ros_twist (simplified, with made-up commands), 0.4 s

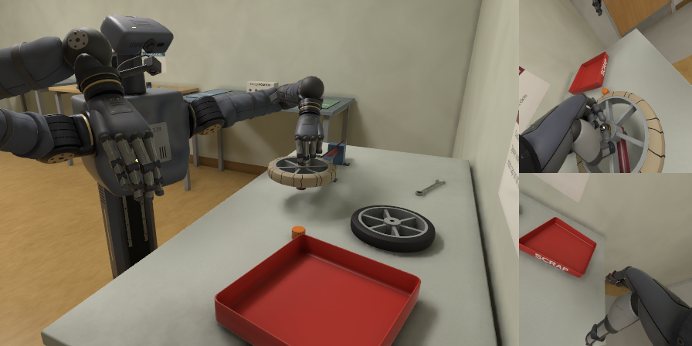R 530 -209 222, 0 0 -100, 100 0 0, 96, tips 15 -12 123, 21 106 124, 4 106 125, -13 107 122, -28 104 102. L 439 288 113, 3 -4 -100, -63 77 -5, 8, tips 17 -31 106, 18 -64 108, 7 -43 74, -10 -41 66, -21 -39 59. Base. Camera 1069 -427 434, -70 62 -35, 66 75 0

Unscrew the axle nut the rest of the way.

right_twist: {linear: {x: 0.000, y: 0.000, z: 0.000}, angular: {x: 0.00, y: 0.00, z: 0.00}}
right_gripper: {position: 0.096}
right_thumb: {thumb_x: 0.000, thumb_y: 0.000, thumb_z: 0.000}
right_index: {index_x: 0.000, index_y: 0.000, index_z: 0.000}
right_middle: {middle_x: 0.000, middle_y: 0.000, middle_z: 0.000}
right_ring: {ring_x: 0.000, ring_y: 0.000, ring_z: 0.000}
right_little: {little_x: 0.000, little_y: 0.000, little_z: 0.000}
left_twist: {linear: {x: 0.004, y: -0.003, z: 0.001}, angular: {x: 0.01, y: 0.01, z: -1.89}}
left_gripper: {position: 0.008}
left_thumb: {thumb_x: 0.000, thumb_y: 0.000, thumb_z: 0.000}
left_index: {index_x: 0.000, index_y: 0.000, index_z: 0.000}
left_middle: {middle_x: 0.000, middle_y: 0.000, middle_z: 0.000}
left_ring: {ring_x: 0.000, ring_y: 0.000, ring_z: 0.000}
left_little: {little_x: 0.000, little_y: 0.000, little_z: 0.000}
cmd_vel: {linear: {x: 0.000, y: 0.000}, angular: {z: 0.000}}
